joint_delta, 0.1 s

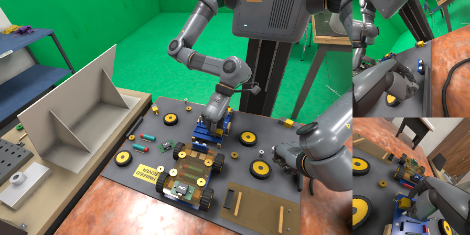R joints 42 30 -63 108 10 -93 83, 553 -22 61, 5 -4 -100, 98 -19 5, 9, tips 15 27 124, 25 61 125, 6 45 64, -14 42 57. L joints 57 39 -48 57 102 -105 -112, 574 225 33, -5 -2 -100, 74 67 -5, 0, tips 17 -36 123, 25 -59 124, 6 -45 64, -14 -43 56. Torso joints 594. Camera 991 162 595, -56 -45 -69, -53 84 -12

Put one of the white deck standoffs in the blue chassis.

R500499498497497501502491t499500500i500499500m500500500r500499501 L500500500499500500499500t502488496i499512495m500501501r500500500
